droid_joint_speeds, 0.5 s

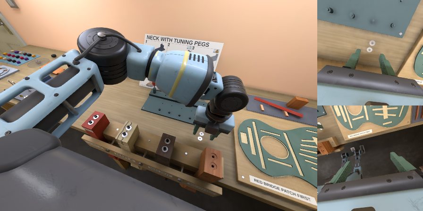R joints 40 115 23 126 132 -102 43, 291 -365 302, 0 0 -100, 0 -100 0, 110. L joints 126 1 -105 88 100 -77 -97, 450 -63 43, -1 1 -100, -2 -100 -1, 54. Torso joints 404. Base. Head 20 48. Camera 189 27 447, 63 23 -74, 34 -94 0

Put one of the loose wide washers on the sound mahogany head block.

[0.00, 0.00, 0.00, 0.00, 0.00, 0.00, 0.00, 0.00, -0.11, -0.01, -0.05, -0.02, -0.11, 0.06, -0.20, 0.74, 0.000, 0.000, 0.000, 0.000, 0.00, 0.00]
